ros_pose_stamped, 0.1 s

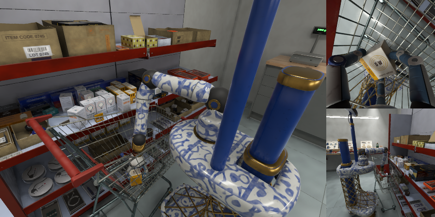R 360 224 559, -1 16 -99, 8 -98 -16, 64, tips 0 -45 147, 27 15 145, -37 24 147. Base. Camera -211 607 1413, 60 -62 -50, -70 -71 5
pose: {position: {x: 0.3599, y: 0.2244, z: 0.5592}, orientation: {x: -0.996, y: -0.041, z: 0.002, w: 0.080}}
gripper: {position: 0.0642}
thumb: {thumb_x: 0.0000, thumb_y: -0.0454, thumb_z: 0.1465}
index: {index_x: 0.0266, index_y: 0.0154, index_z: 0.1454}
middle: {middle_x: -0.0374, middle_y: 0.0236, middle_z: 0.1466}
base: {forward: 0.0000, left: 0.0000, turn_left: 0.000}

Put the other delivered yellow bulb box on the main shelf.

pose: {position: {x: 0.3627, y: 0.2210, z: 0.5720}, orientation: {x: -0.996, y: -0.037, z: 0.002, w: 0.085}}
gripper: {position: 0.0498}
thumb: {thumb_x: 0.0000, thumb_y: -0.0338, thumb_z: 0.1445}
index: {index_x: 0.0167, index_y: 0.0099, index_z: 0.1419}
middle: {middle_x: -0.0222, middle_y: 0.0108, middle_z: 0.1426}
base: {forward: 0.0001, left: -0.0002, turn_left: 0.000}
